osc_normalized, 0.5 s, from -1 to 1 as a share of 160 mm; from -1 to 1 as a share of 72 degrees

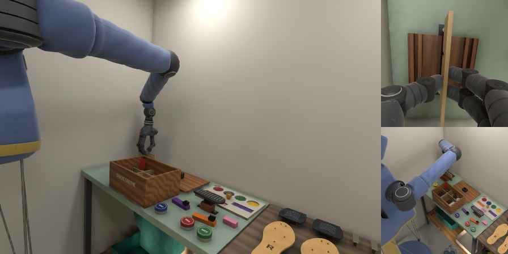R 848 175 91, -5 1 -100, -100 7 5, 0, tips 0 -11 175, 15 11 177, -15 11 177. Base. Camera -38 -796 421, 81 57 -11, 58 -81 7

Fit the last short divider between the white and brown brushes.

[-0.337, -0.396, 0.486, 0.004, -0.009, 0.257, 1.00, 0.000, 0.000, 0.000, 0.000, 0.000, 0.000, 0.000, 0.000, 0.000, 0.000, 0.000, 0.000]
